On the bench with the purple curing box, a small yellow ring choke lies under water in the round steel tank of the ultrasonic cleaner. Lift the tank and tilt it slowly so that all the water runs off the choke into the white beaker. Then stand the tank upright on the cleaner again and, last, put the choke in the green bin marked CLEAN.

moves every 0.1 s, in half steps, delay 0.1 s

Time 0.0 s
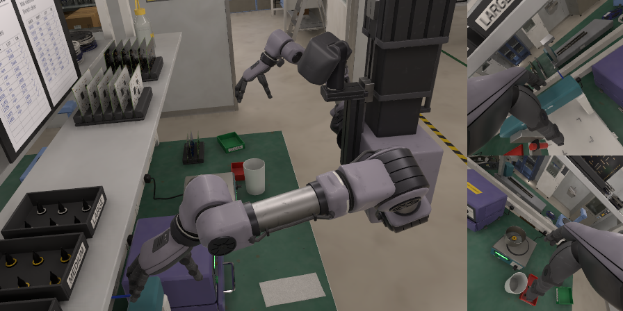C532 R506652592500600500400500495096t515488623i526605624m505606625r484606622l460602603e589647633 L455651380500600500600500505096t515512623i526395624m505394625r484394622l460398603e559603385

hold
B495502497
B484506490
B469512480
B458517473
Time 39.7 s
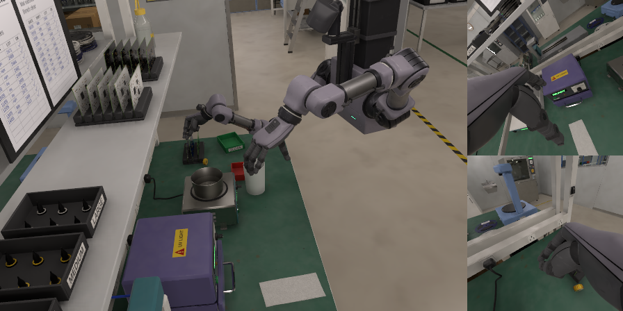C532 R424718645453577457438506578000t513538623i521549625m505544571r489541563l473538557e532721654 L511651479500600500595500530096t515512623i526395624m505394625r484394622l460398603e610603511

R524526519502536495500
R524526519502536495500i501505499r500500501
R524526519502536495500t500498501i500503500
R522526520501536496500t501498501i500502500
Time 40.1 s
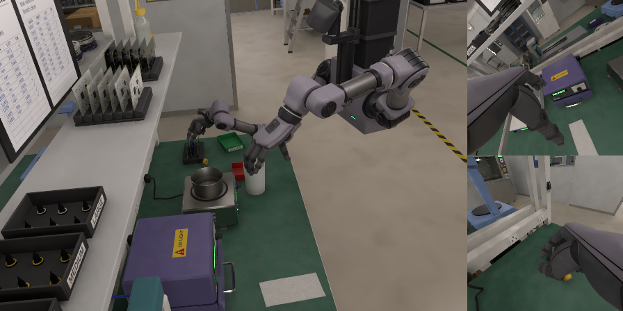C532 R429723650446579471461507592002t514535623i521559626m505544574r489540566l473537559e535723650 L511651479500600500595500530096t515512623i526395624m505394625r484394622l460398603e610603511

R521526518501536496500t501495501i501505500
R521526518502536495500
R521526518502536493500i500503500
R522526520500536494500
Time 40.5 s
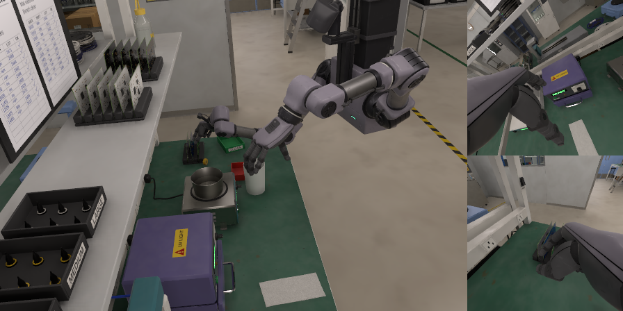C532 R434729654443581487487507599009t515530625i522563626m505544574r489540566l473537559e537724648 L511651479500600500595500530096t515512623i526395624m505394625r484394622l460398603e610603511

R522526520501536496500t500498500i500502500
R522526520502536495500
R520524520502536495500t500498500i500502500
R520524520500536494500i500502500
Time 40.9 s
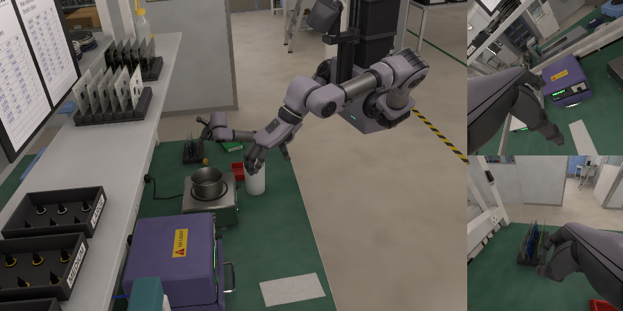C532 R439735659445583503515506599011t515528625i522565626m505544574r489540566l473537559e536723647 L511651479500600500595500530096t515512623i526395624m505394625r484394622l460398603e610603511

R519528518500534494500t500497500i500502500
R516534515500530494500i500502500
R511540513500522494500i500502500
R506546511499514492500t500495500i500505500
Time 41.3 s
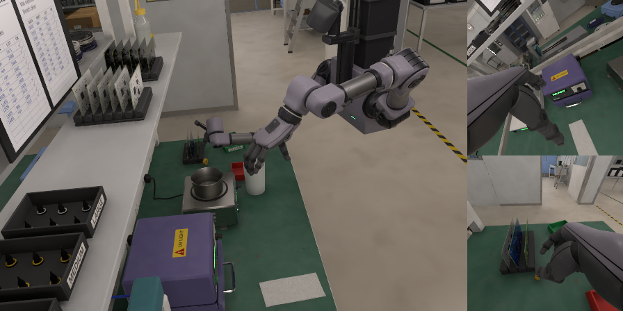C532 R443741663450585515538505592015t514526625i522568626m505544574r489540566l473537559e534720647 L511651479500600500595500530096t515512623i526395624m505394625r484394622l460398603e610603511

R502550506497508492500t501492500i501508500
R501548502497502492500t501491500i501508500
R498538501498500494500
R498526501497500497500t500497500
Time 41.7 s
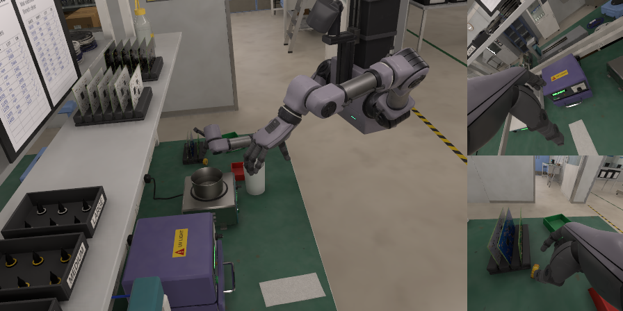C532 R443752665456588517542504590027t515517625i523576626m505544574r489540566l473537559e532719648 L511651479500600500595500530096t515512623i526395624m505394625r484394622l460398603e610603511

R498512501
R500506500499500498500
hold
hold
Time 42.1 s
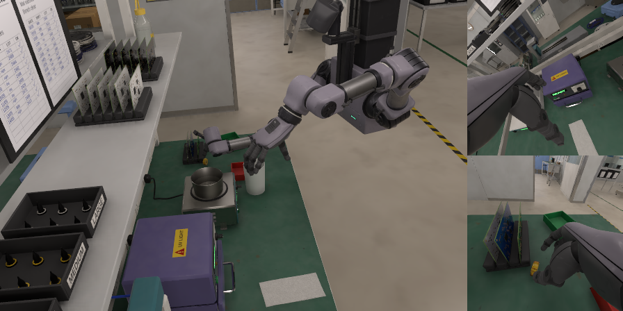C532 R443754665457589516543504590030t515516625i523577626m505544574r489540566l473537559e532719648 L511651479500600500595500530096t515512623i526395624m505394625r484394622l460398603e610603511

hold
hold
hold
R502500499
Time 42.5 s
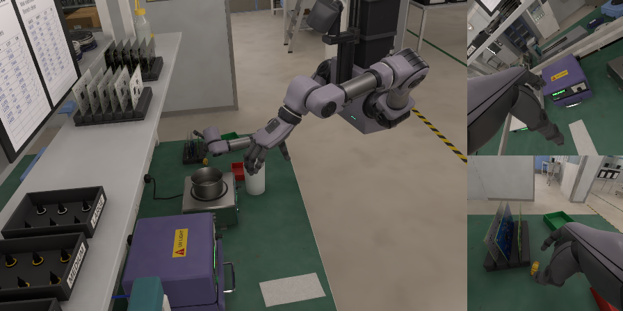C532 R443754665457589516543504590030t515516625i523577626m505544574r489540566l473537559e532719648 L511651479500600500595500530096t515512623i526395624m505394625r484394622l460398603e610603511

hold
hold
hold
R498506501
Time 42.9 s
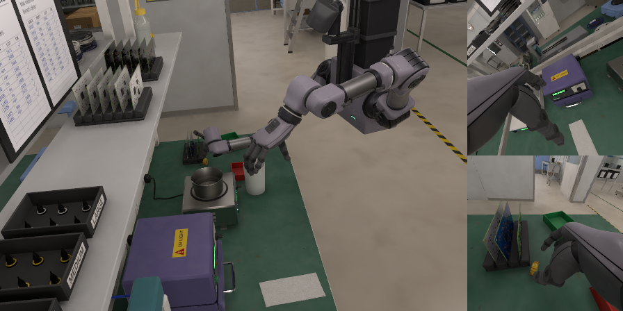C532 R443754665457589516543504590030t515516625i523577626m505544574r489540566l473537559e532719648 L511651479500600500595500530096t515512623i526395624m505394625r484394622l460398603e610603511

R496516501500502500500t500501500i500499500
R492528501500506500500
R489536500500508500500
R492536501500506500500t500501500i500499500
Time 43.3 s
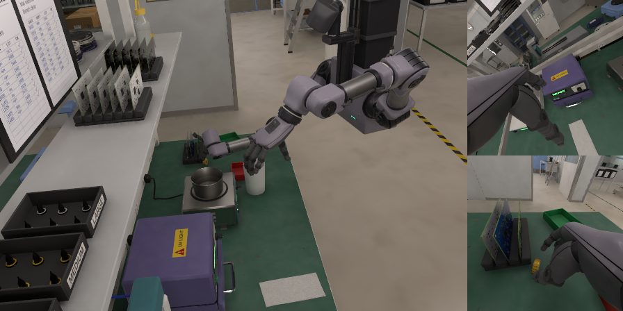C532 R442759665458589517545504589029t515516625i523576626m505544574r489540566l473537559e531717648 L511651479500600500595500530096t515512623i526395624m505394625r484394622l460398603e610603511

R494532502500504500500t500502500i500498500
R494526502t500505499i500495499
R496520499t500501500i500499500
R497512499
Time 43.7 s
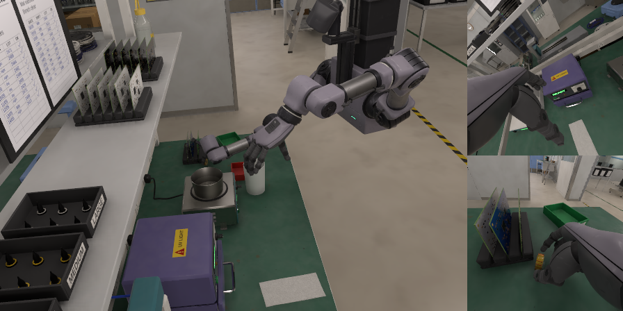C532 R441765665458589518548504588024t515519624i523573625m505544574r489540566l473537559e527713648 L511651479500600500595500530096t515512623i526395624m505394625r484394622l460398603e610603511

R497508499
R498504501
hold
Rt500502500i500497500
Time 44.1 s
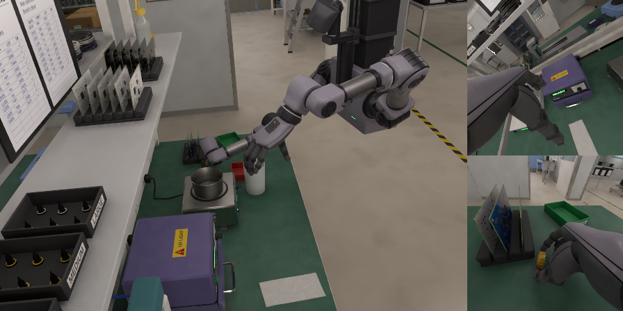C532 R440767665458589518548504588026t515518625i523574626m505544574r489540566l473537559e527712648 L511651479500600500595500530096t515512623i526395624m505394625r484394622l460398603e610603511

Rt500505500i500494500
hold
Rt500505500i500494500
Rt500505500i500494500
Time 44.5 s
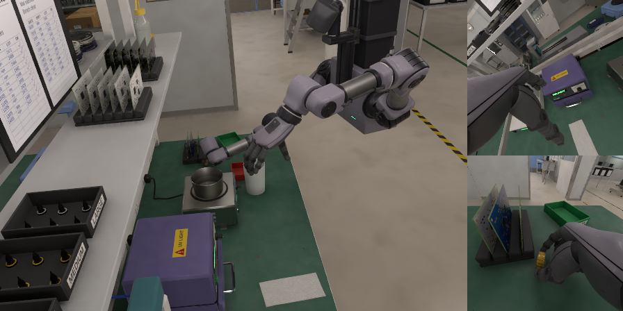C532 R440767665458589518548504588019t515522625i522569626m505544574r489540566l473537559e527712648 L511651479500600500595500530096t515512623i526395624m505394625r484394622l460398603e610603511

Rt500501500i500498500
Rt500505499i499494498m500500499r500500499l500500499
Rt501510498i499490497m500500497r500500497l500500498
Rt501512497i499489496l500500497
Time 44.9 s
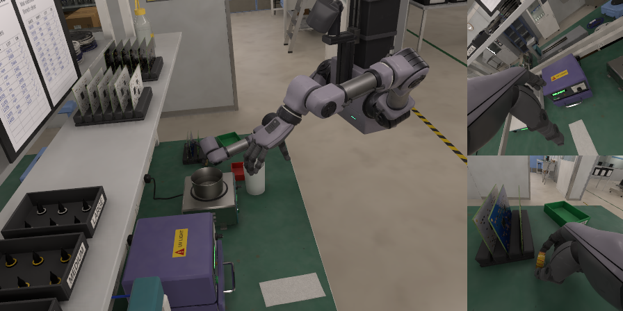C532 R440767665458589518548504588017t515523625i522567626m505544574r489540565l473537559e527712648 L511651479500600500595500530096t515512623i526395624m505394625r484394622l460398603e610603511

R500496500m500500497r500500497
R502492499t502513497i499488497m500500497r500500497l500500498
R503484497m500500497l500500498
R507476495501500502500m500500497r500500497l500500498
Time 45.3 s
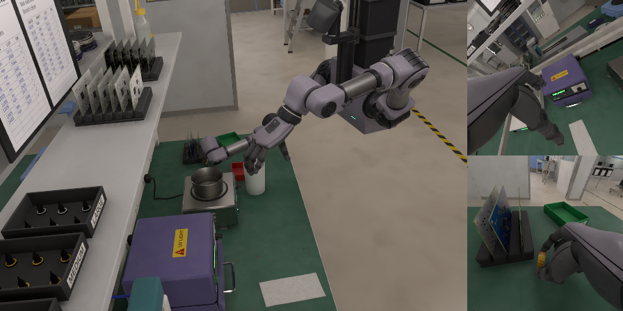C532 R441766665458589518548504588016t514524624i522566625m505544569r489540561l473537556e527713648 L511651479500600500595500530096t515512623i526395624m505394625r484394622l460398603e610603511

R515464495
R523456492501500504500m500500497r500501497l500501498
R524448491504502505500
R524452491504502505500m500500497r500501498l500501498
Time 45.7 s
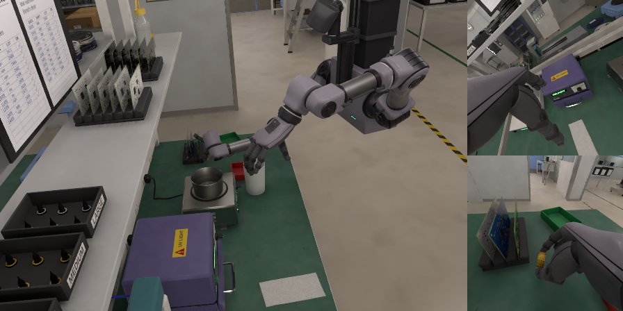C532 R444757663456588519547505588016t514524624i522566626m505544566r488540558l473538554e531718647 L511651479500600500595500530096t515512623i526395624m505394625r484394622l460398603e610603511

R519464493
R513476495501500502500
R506488498t503513497m500501499r500501499l500501499
hold
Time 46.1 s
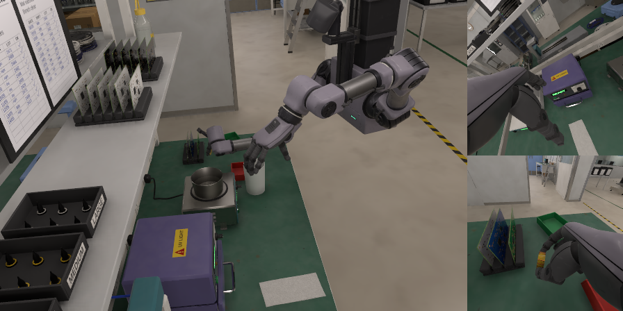C532 R448750662454587520548505588016t514524624i522566626m505544564r488541557l473539552e535721646 L511651479500600500595500530096t515512623i526395624m505394625r484394622l460398603e610603511

hold
hold
R501500504502498499500
R506500511501494497500
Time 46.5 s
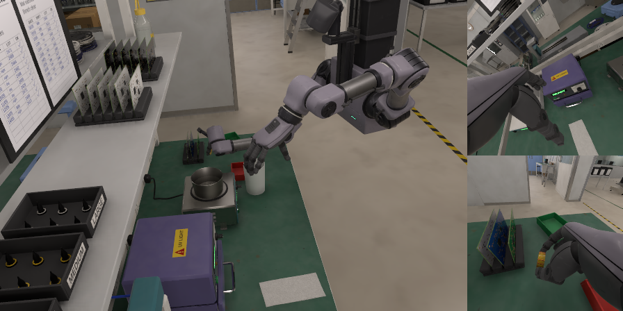C532 R448750662454587520548505588017t514524624i522567626m505545563r488542556l472540551e535721646 L511651479500600500595500530096t515512623i526395624m505394625r484394622l460398603e610603511

R510500522501488496500
R513500531500482494500
R519502540500474489500
R523502545502470487500
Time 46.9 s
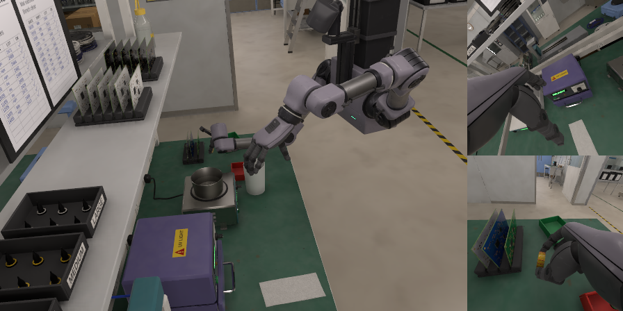C532 R451750667456589515538503593017t514524624i522567626m505545563r488542556l472540551e538726649 L511651479500600500595500530096t515512623i526395624m505394625r484394622l460398603e610603511

R525502551502468487500
R525502552502468487500
R525502552502468487500
R525502552502466487500
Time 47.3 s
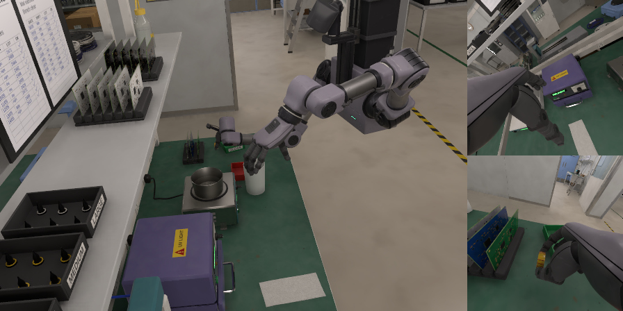C532 R456751678463593506515499599017t514524624i522567626m505545563r488542556l472540551e545734658 L511651479500600500595500530096t515512623i526395624m505394625r484394622l460398603e610603511

R525502552502466487500t504512498i499487496r500501500l500501499
R526502554502468487500
R525502552499468485500
R525502552499466485500
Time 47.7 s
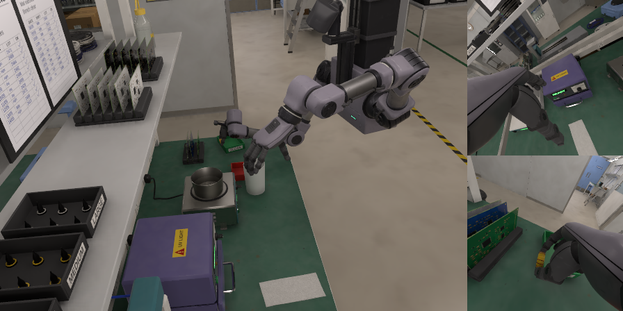C532 R462751689472596499490498599017t516523625i522566626m505545563r488543556l472540551e551740671 L511651479500600500595500530096t515512623i526395624m505394625r484394622l460398603e610603511

R524502553502466487500
R524502553502466487500
R525502551499468485500
R524502549500470487500t501513497
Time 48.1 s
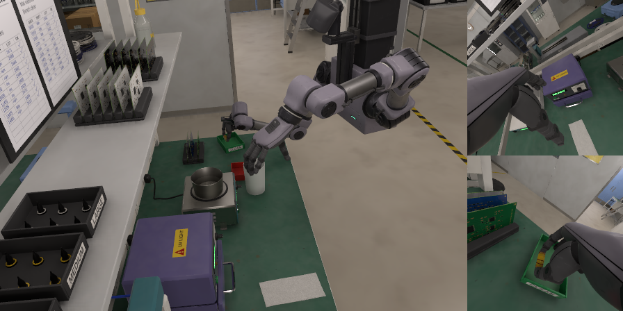C532 R468752700483598493465500594017t516523625i522566626m505545563r488543556l472540551e557742688 L511651479500600500595500530096t515512623i526395624m505394625r484394622l460398603e610603511

R519500542500474489500
R516500532501478491500
R510500522500486494500
R507500512501492496500
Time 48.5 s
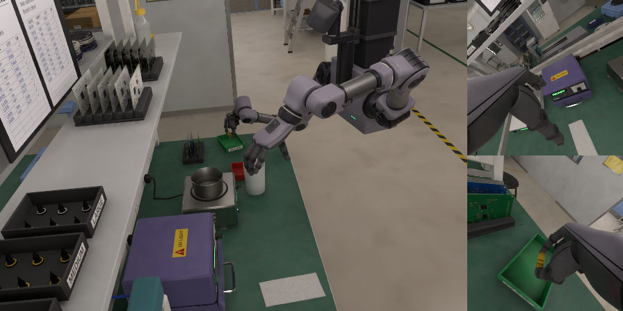C532 R472752708492599491448503586017t515524624i522566626m505545563r488543556l472540551e562739706 L511651479500600500595500530096t515512623i526395624m505394625r484394622l460398603e610603511

R503500508499496498500
hold
hold
hold
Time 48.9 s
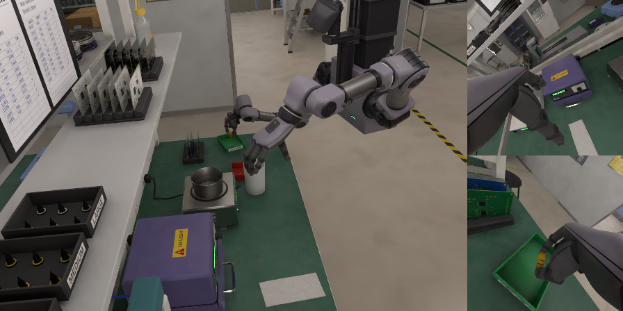C532 R473753709494599491446504584017t515524624i522566626m505545563r488543556l472540551e563738710 L511651479500600500595500530096t515512623i526395624m505394625r484394622l460398603e610603511

R498506501503500497500
R497514503504500492500
R493524505508500487500
R489534506511498483500
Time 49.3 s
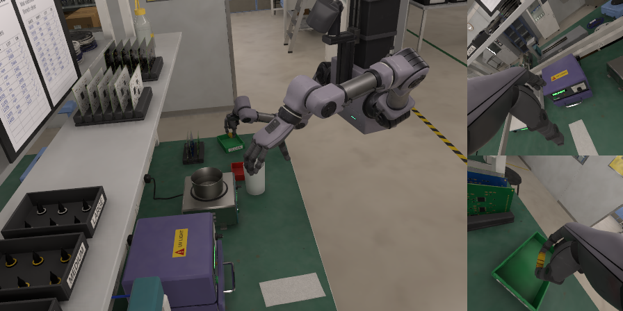C532 R473755710498600493446505584017t515524624i522566626m505545563r488543556l472540551e562738709 L511651479500600500595500530096t515512623i526395624m505394625r484394622l460398603e610603511

R489538504511498483500
R491536505512498485500
R495528504509500488500
R498522501505500492500
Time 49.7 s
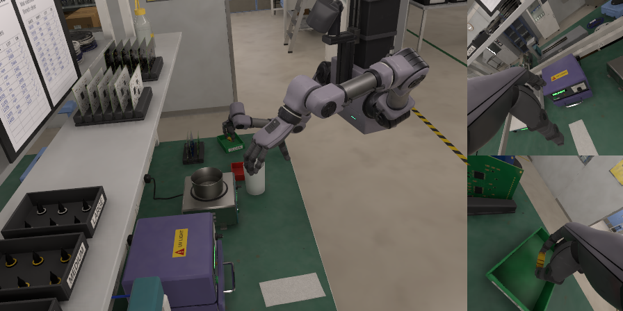C532 R471762711510600501446505584017t515524624i522566626m505545563r488543556l472540551e558739701 L511651479500600500595500530096t515512623i526395624m505394625r484394622l460398603e610603511

R498512501
R500508500502500499500
R500502500502500499500
hold
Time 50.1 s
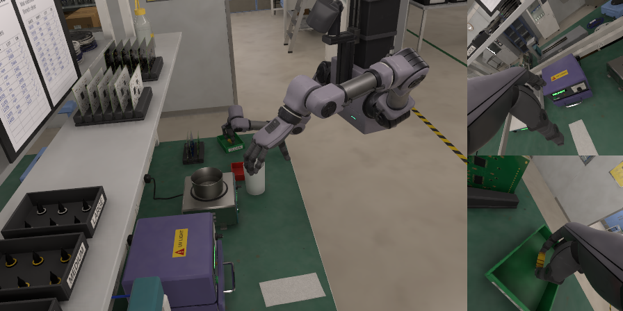C532 R471765711513599503446505584017t515524624i522566626m505545563r488543556l472540551e557740698 L511651479500600500595500530096t515512623i526395624m505394625r484394622l460398603e610603511

hold
hold
Rt501506499i499494499
Rt501500500i500499500
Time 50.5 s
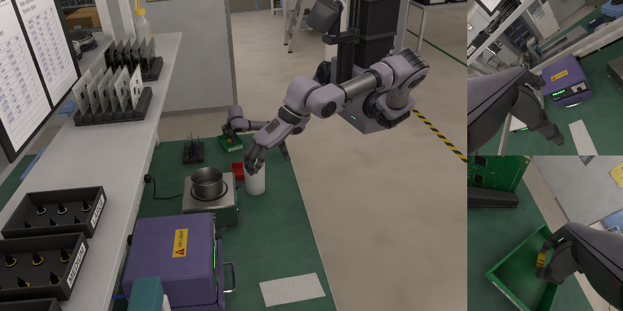C532 R471765711513599503446504584017t515524624i522566626m505545563r488543556l472540551e556740698 L511651479500600500595500530096t515512623i526395624m505394625r484394622l460398603e610603511

Rt500499500i500501500
hold
Rt500499500i500501500
Ri500501500
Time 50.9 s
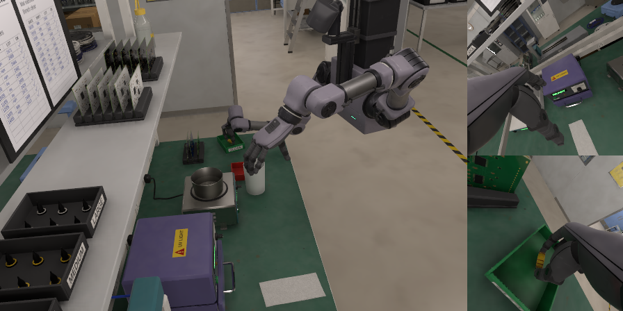C532 R471765711513599503446504584020t515522625i522568626m505545563r488543556l472540551e557740698 L511651479500600500595500530096t515512623i526395624m505394625r484394622l460398603e610603511

Rt500495500i501505500m500500501
Rt500495500i501507500m500499505r500498504l500499504
Rt500497500m500500506r500497506
Ri500502500m500500506r500497507l500499504
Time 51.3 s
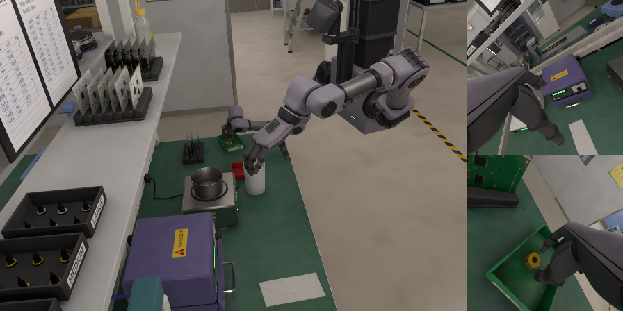C532 R471765711513599503446504584026t515517625i523574626m505544566r488542558l472540553e557740698 L511651479500600500595500530096t515512623i526395624m505394625r484394622l460398603e610603511

Rm500500506r500499506l500499504
Rt500501500m500499505l500499504
R500498500i500501500l500499504
R500492500499500503500r500500501l500499502
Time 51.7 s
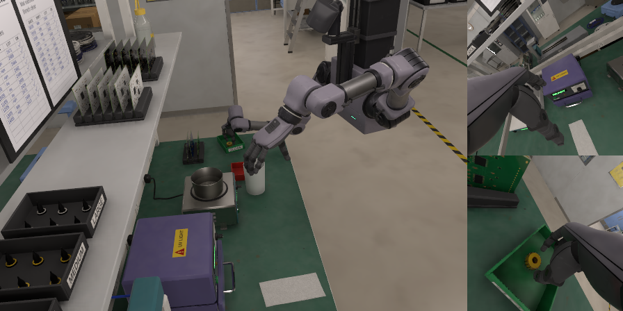C532 R471765711513599503446504584026t515518625i523575626m505544573r489540565l473538558e557740698 L511651479500600500595500530096t515512623i526395624m505394625r484394622l460398603e610603511

R500482500498500505500t500498500i500502500l500499501
R503470501496500508500t500498500
R503460503493502511500t500497500i500502500
R506454504490506514500t500497500i500502500
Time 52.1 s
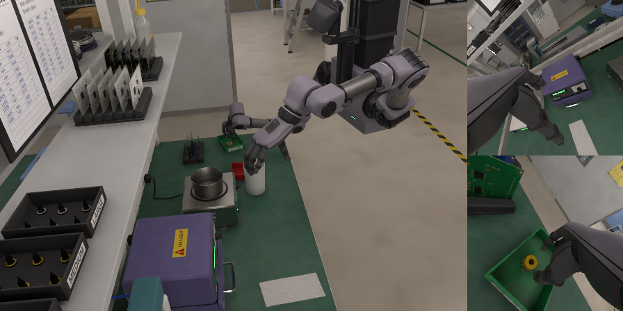C532 R471760711508600501446504584028t515517625i523577626m505544574r489540566l473537559e557739700 L511651479500600500595500530096t515512623i526395624m505394625r484394622l460398603e610603511

R506452504488508519500t500498500
R508452504487510524500t500496500i500504500
R508454505486512526500t500498500i500502500
R510456505484514527500t500495500i500505500
